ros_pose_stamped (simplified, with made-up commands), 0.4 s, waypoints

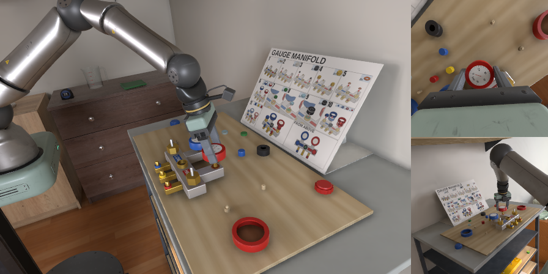R 576 -329 89, 19 -14 -97, -60 -80 0, 63. Camera 349 -864 439, 32 83 -46, 91 -41 -11
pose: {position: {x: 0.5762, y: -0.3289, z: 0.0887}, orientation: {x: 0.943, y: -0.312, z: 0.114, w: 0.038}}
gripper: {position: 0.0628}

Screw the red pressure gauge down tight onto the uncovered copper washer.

pose: {position: {x: 0.5763, y: -0.3288, z: 0.0803}, orientation: {x: 0.943, y: -0.312, z: 0.114, w: 0.038}}
gripper: {position: 0.0530}
